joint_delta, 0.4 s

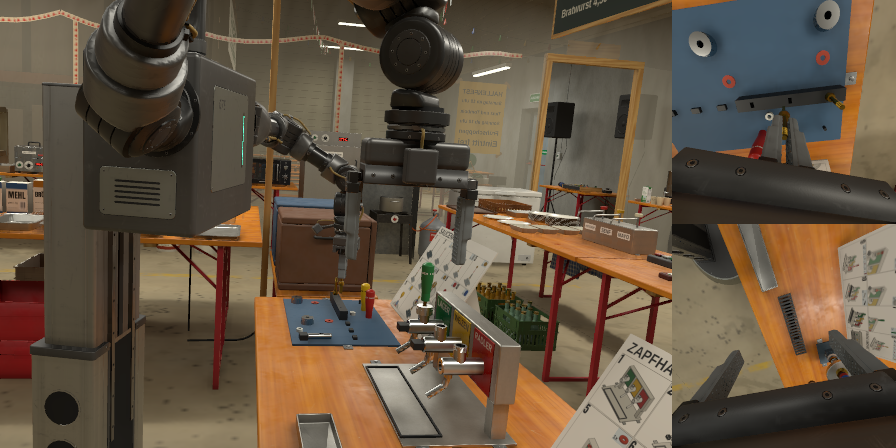R joints 140 47 -134 122 -70 25 -124, 436 -360 1170, 0 0 -100, 99 17 0, 110. L joints 83 90 -113 89 -60 0 84, 299 672 892, 0 0 -100, 11 99 0, 7. Torso joints 825. Base. Camera 409 -989 1287, -8 99 -15, 99 9 7

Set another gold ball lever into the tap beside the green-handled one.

L519447560659410437700498 B500500500
